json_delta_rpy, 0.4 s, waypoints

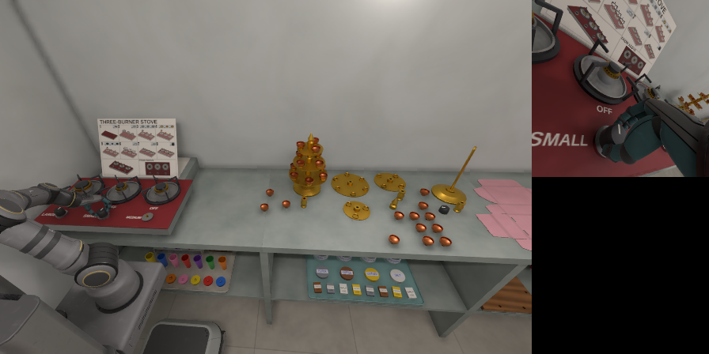R 353 231 966, 1 0 -100, 80 -59 1, 29, tips 14 17 105, 18 59 105, 4 58 105. Base. Camera -296 -562 1678, 78 9 -61, 8 -100 -4

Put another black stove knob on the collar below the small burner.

{"arm": {"position": {"x": 0.1, "y": -0.7, "z": -0.6}, "grip": 0.41, "thumb": {"thumb_x": 0.1, "thumb_y": -1.4, "thumb_z": 0.1}, "index": {"index_x": -0.4, "index_y": 2.9, "index_z": 0.0}, "middle": {"middle_x": -0.1, "middle_y": 2.4, "middle_z": 0.3}}, "base": {"forward": 0.0, "left": -0.6, "turn_left": 0.0}}
